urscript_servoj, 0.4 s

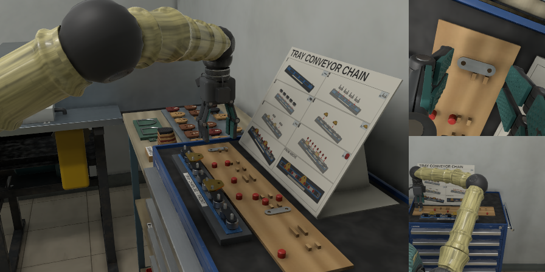R joints 119 14 68 85 -61 -80 -36, 775 92 1018, 0 0 -100, 99 16 0, 64. Torso joints 536. Camera 569 -935 1400, 15 92 -35, 99 -17 -1
servoj([2.0742, 0.2442, 1.1816, 1.4796, -1.0587, -1.3890, -0.6361])
rq_move(110)
set_torso([0.536])

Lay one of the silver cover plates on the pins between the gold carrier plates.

servoj([2.0579, 0.2425, 1.1596, 1.4940, -1.0718, -1.3553, -0.6296])
